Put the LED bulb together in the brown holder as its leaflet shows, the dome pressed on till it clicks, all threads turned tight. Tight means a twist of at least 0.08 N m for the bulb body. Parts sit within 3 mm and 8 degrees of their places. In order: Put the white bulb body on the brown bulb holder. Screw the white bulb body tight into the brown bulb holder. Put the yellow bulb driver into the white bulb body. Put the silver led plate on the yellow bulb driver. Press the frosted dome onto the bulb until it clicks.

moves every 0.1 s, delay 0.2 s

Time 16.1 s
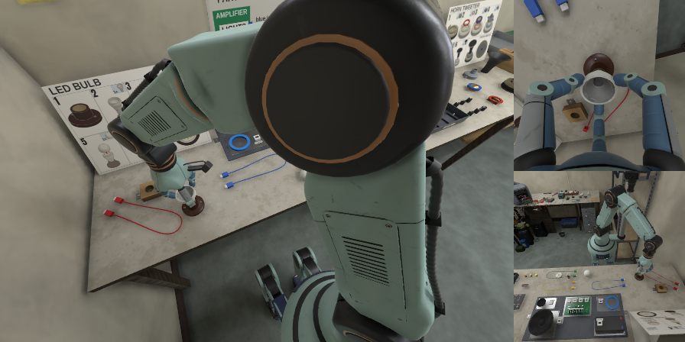C556 R446625315501600500454500411050t500467646i528516647m471516647e513519280 E477556

R500501501500557500500
R500501501500556500500
R500501500500556499500
R500501500500556500500
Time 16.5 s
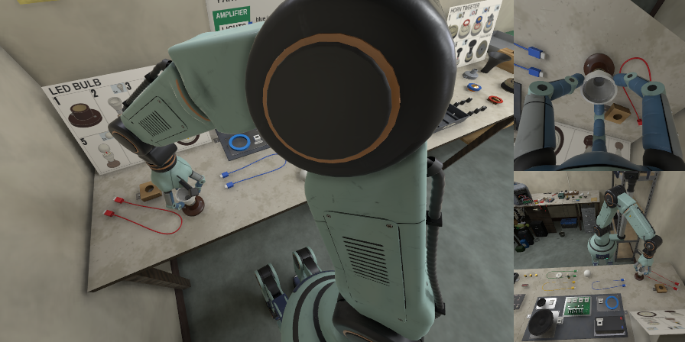C556 R446625315500600500403500476050t500467646i528516647m471516647e513519280 E477556

R500501500500555500500
R501500500500556500500
R501501500500556500500
R501501500500556500500
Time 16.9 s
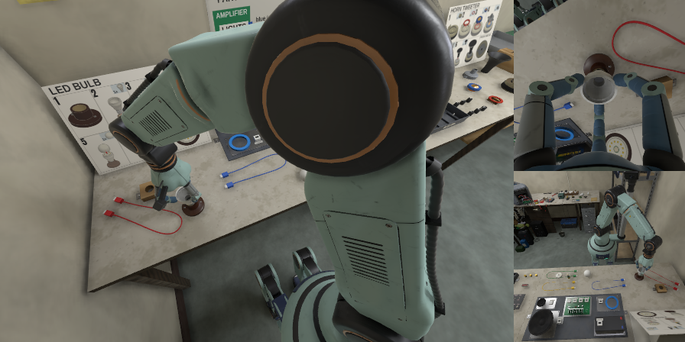C556 R445625315500600500418500558050t500467646i528516647m471516647e513519280 E477556

R500500500500556499500
R500501499500556499500
R500501499500556500500
R501500499500556500500
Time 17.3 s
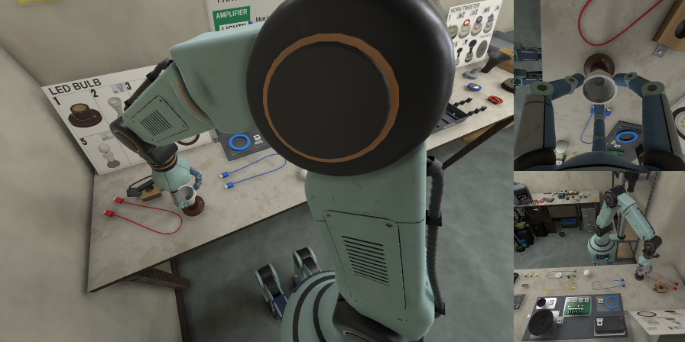C556 R445625315500600500490500599050t500467646i528516647m471516647e513519280 E477556

R500500499500555500500
R500501499500556500500
R500500499500556500500
R500500499500552499500t500509497i491494497m510492496
